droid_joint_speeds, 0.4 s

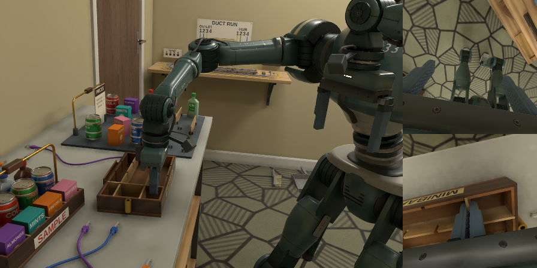R joints 84 30 -103 72 -91 73 -103, 552 -187 858, 1 -1 -100, 56 83 0, 3. L joints 107 46 -84 127 -69 97 -96, 321 145 1092, 0 0 -100, 0 -100 0, 110. Torso joints 410. Base. Camera 868 539 1304, -49 -80 -35, -86 50 6

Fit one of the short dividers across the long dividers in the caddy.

[0.00, 0.00, 0.00, 0.00, 0.00, 0.00, 0.00, 0.84, 0.00, 0.00, 0.00, 0.00, 0.00, 0.00, 0.00, 0.00, 0.000, 0.000, 0.000, 0.000]
